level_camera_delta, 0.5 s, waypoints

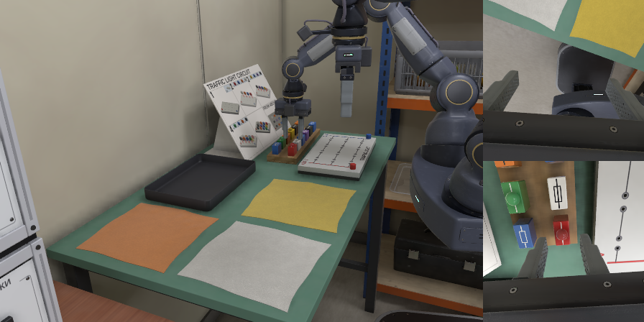R 152 459 1382, 0 100 0, 92 0 -39, 40. L 206 228 878, 0 100 0, 21 0 98, 110. Base. Camera 550, -2 37 93, 100 4 0

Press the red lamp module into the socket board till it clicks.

R499546501 L500500500500500500500
